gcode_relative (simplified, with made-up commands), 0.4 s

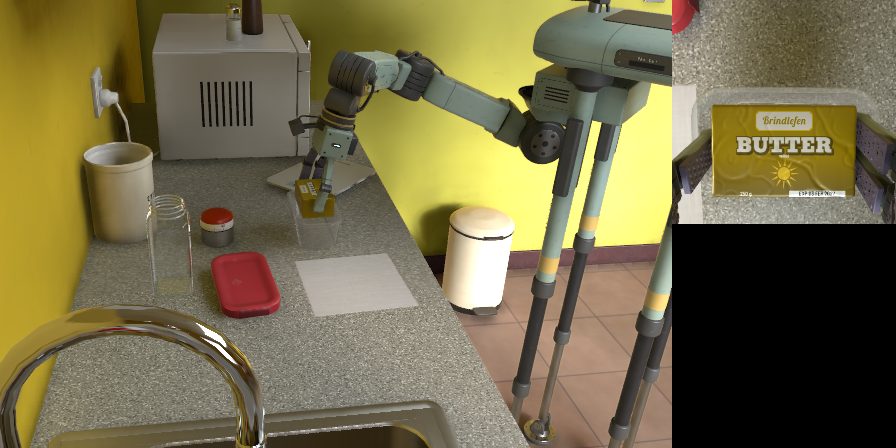R 436 611 84, 17 20 -96, 75 -66 0, 96. Camera -315 1574 647, 52 -72 -46, -80 -60 4

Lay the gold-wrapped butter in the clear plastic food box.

G91 G1 X-0.2 Y0.6 Z-39.2 A0.0 B0.0 C0.0 S94.8
